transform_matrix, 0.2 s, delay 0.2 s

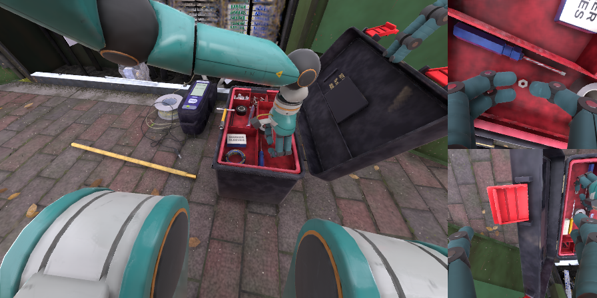R 517 -300 445, 0 0 -100, 0 100 0, 126, tips 0 -75 146, 12 74 147, -12 74 147. L 511 -81 170, 0 0 -100, 93 36 0, 15, tips 0 17 129, 12 -15 131, -12 -15 130. Camera 175 13 542, 63 11 -77, 17 -99 0
right matrix: -1.000 0.000 0.000 0.517 0.000 1.000 -0.001 -0.300 0.000 -0.001 -1.000 0.445; gripper: 0.126; thumb: 0.000 -0.075 0.146; index: 0.012 0.074 0.147; middle: -0.012 0.074 0.147
left matrix: -0.356 0.935 0.002 0.511 0.935 0.356 -0.004 -0.081 -0.004 0.000 -1.000 0.170; gripper: 0.015; thumb: 0.000 0.017 0.129; index: 0.012 -0.015 0.131; middle: -0.012 -0.015 0.130

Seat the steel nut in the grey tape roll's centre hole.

left matrix: -0.427 0.904 0.006 0.511 0.904 0.427 0.002 -0.080 0.000 0.007 -1.000 0.163; gripper: 0.016; thumb: 0.000 0.017 0.130; index: 0.012 -0.016 0.131; middle: -0.012 -0.016 0.131
